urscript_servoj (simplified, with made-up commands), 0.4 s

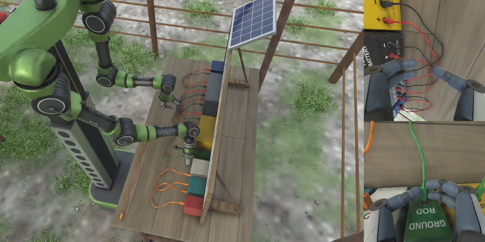R joints -27 23 53 -32 -90 -64, 536 -38 902, -1 10 -100, -8 99 10, 6, tips 0 -12 127, 12 10 131, -12 11 131. L joints 3 -14 110 -2 -111 -3, 396 239 972, 41 2 -91, -91 1 -41, 25, tips 0 22 129, 12 -20 130, -12 -20 130. Torso joints 838. Base. Camera 617 -686 2248, -10 55 -83, 98 19 0
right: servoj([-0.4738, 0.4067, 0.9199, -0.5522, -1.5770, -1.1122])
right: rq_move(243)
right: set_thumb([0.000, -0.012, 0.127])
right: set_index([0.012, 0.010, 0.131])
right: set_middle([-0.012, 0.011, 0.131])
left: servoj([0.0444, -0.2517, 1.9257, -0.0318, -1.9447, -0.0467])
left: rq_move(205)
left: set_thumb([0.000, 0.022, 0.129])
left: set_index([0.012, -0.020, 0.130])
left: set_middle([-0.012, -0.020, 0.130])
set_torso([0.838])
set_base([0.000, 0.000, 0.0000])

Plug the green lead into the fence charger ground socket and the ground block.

right: servoj([-0.4621, 0.4601, 0.8373, -0.5549, -1.5453, -1.1051])
right: rq_move(255)
right: set_thumb([0.000, -0.002, 0.122])
right: set_index([0.012, 0.001, 0.125])
right: set_middle([-0.012, 0.001, 0.125])
left: servoj([0.0444, -0.2490, 1.9226, -0.0318, -1.9453, -0.0467])
left: set_index([0.012, -0.021, 0.131])
left: set_middle([-0.012, -0.021, 0.131])
set_base([0.000, 0.000, 0.0001])
